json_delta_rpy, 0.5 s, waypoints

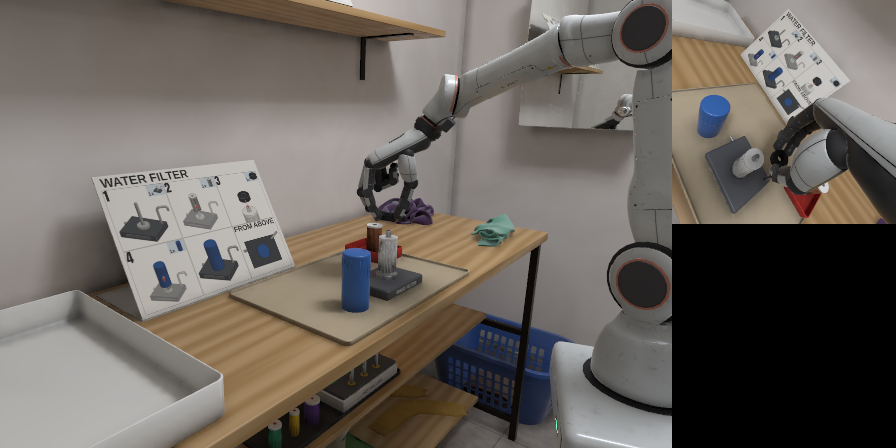R 551 -247 995, 0 -1 -100, 98 19 0, 24, tips 22 42 176, 34 87 178, 9 88 178, -14 60 80, -31 59 72. Base. Camera 282 806 1240, 34 -91 -25, -93 -35 2

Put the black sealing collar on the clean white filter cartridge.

{"arm": {"position": {"x": -15.2, "y": 32.1, "z": -9.7}, "rotation": {"roll": 0.5, "pitch": 0.5, "yaw": 0.2}, "grip": 0.07, "thumb": {"thumb_x": 0.2, "thumb_y": 9.7, "thumb_z": -2.5}, "index": {"index_x": -1.6, "index_y": -5.0, "index_z": -1.9}, "middle": {"middle_x": -0.2, "middle_y": -5.7, "middle_z": -2.3}, "ring": {"ring_x": -0.2, "ring_y": 0.4, "ring_z": -0.1}, "little": {"little_x": 0.6, "little_y": 0.0, "little_z": -0.2}}, "base": {"forward": 0.0, "left": 0.1, "turn_left": 0.0}}
